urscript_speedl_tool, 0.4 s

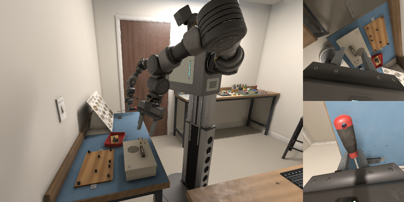R -251 466 1351, -17 98 -5, 36 2 -93, 26. L -29 283 542, -27 96 -3, -85 -22 47, 52. Base. Camera 518, 0 27 96, 100 0 0

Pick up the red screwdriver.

speedl(in_tool([-0.056, 0.161, -0.042, -0.25, 0.13, -1.88]), a=5) # right
rq_move(254) # right
speedl(in_tool([-0.166, 0.188, 0.005, -0.40, -0.26, 0.26]), a=5) # left
rq_move(134) # left
set_base([0.000, 0.000, 0.000])
